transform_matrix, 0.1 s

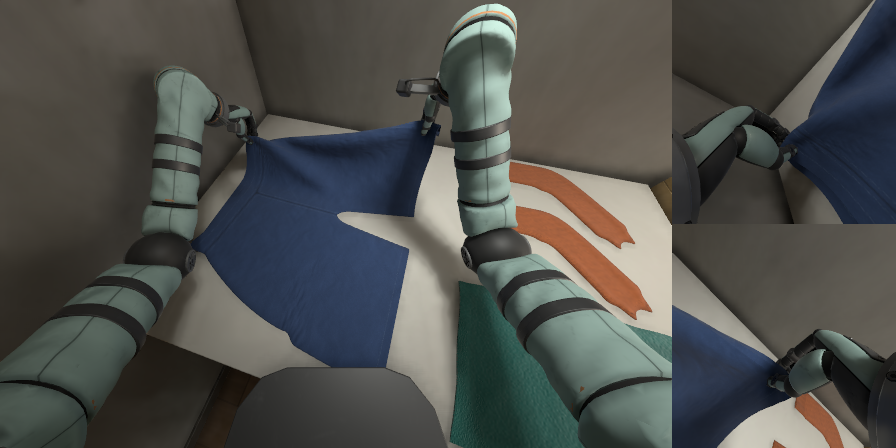R 647 -192 939, 6 -2 -100, 96 -28 6, 0, tips 14 26 105, 18 39 104, 3 40 105. L 717 225 850, 6 -1 -100, -96 29 -6, 0, tips 16 -36 102, 19 -50 105, 3 -47 105. Base. Head 0 42. Camera 216 0 1231, 53 0 -85, 0 -100 0
right matrix: 0.281 0.958 0.060 0.647 0.960 -0.281 -0.016 -0.192 0.001 0.063 -0.998 0.939; gripper: 0.000; thumb: 0.014 0.026 0.105; index: 0.018 0.039 0.104; middle: 0.003 0.040 0.105
left matrix: -0.286 -0.956 0.061 0.717 -0.958 0.286 -0.013 0.225 -0.005 -0.062 -0.998 0.850; gripper: 0.000; thumb: 0.016 -0.036 0.102; index: 0.019 -0.050 0.105; middle: 0.003 -0.047 0.105
base: 0.000 0.000 0.000
head: -0.001 0.732

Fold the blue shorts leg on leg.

right matrix: 0.283 0.957 0.067 0.630 0.959 -0.282 -0.026 -0.186 -0.006 0.071 -0.997 0.952; gripper: 0.001; thumb: 0.016 0.059 0.089; index: 0.014 0.019 0.092; middle: 0.004 0.031 0.100
left matrix: -0.289 -0.955 0.066 0.712 -0.957 0.289 -0.015 0.226 -0.004 -0.068 -0.998 0.854; thumb: 0.016 -0.057 0.091; index: 0.016 -0.030 0.096; middle: 0.004 -0.038 0.100
